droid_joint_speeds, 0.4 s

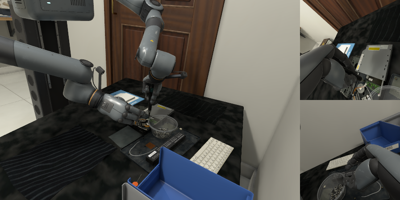R joints 36 50 -73 102 151 32 -16, 541 -29 638, 30 81 -50, 94 -34 1, 8, tips 16 29 123, 25 64 125, 6 44 75, -13 40 67. L joints 62 28 -83 73 89 -103 -160, 487 128 616, -7 -3 -100, 79 -62 -3, 8, tips 16 -34 123, 24 -57 124, 6 -59 124, -14 -43 56. Torso joints 526. Base. Camera 883 -468 960, -50 74 -44, 81 59 7

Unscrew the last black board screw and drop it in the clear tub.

[0.00, 0.00, 0.00, 0.00, 0.00, 0.00, 0.00, 0.92, 0.000, 0.000, 0.000, 0.000, 0.000, 0.000, 0.000, 0.000, 0.000, 0.000, 0.000, 0.000, -0.02, 0.00, 0.06, -0.05, 0.06, 0.01, 0.12, 1.00, 0.000, 0.000, 0.000, 0.000, 0.000, 0.000, 0.000, 0.000, 0.000, 0.000, 0.000, 0.000, 0.000, 0.000, 0.000, 0.000]
